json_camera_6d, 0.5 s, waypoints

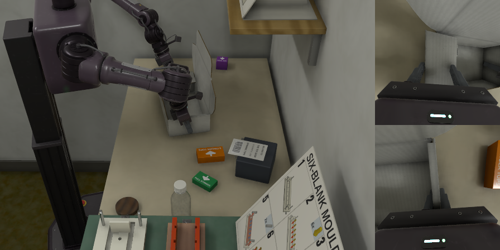R 7 14 1786, 30 72 63, 19 60 -78, 11. L -54 -219 1963, 43 82 36, 12 35 -93, 63. Base. Camera 1174, -2 -77 -64
{"right": {"position": [0.007, 0.014, 1.786], "rotation": [0.935, -0.353, -0.043, 0.192, 0.602, -0.775], "gripper": 0.011}, "left": {"position": [-0.054, -0.219, 1.963], "rotation": [0.893, -0.447, -0.054, 0.119, 0.349, -0.930], "gripper": 0.063}, "base": [0.000, 0.000, 0.000]}

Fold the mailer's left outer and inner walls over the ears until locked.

{"right": {"position": [0.007, 0.021, 1.791], "rotation": [0.933, -0.356, -0.046, 0.182, 0.581, -0.793], "gripper": 0.009}, "left": {"position": [-0.050, -0.204, 1.951], "rotation": [0.887, -0.456, -0.075, 0.126, 0.395, -0.910], "gripper": 0.064}, "base": [0.000, 0.000, -0.001]}
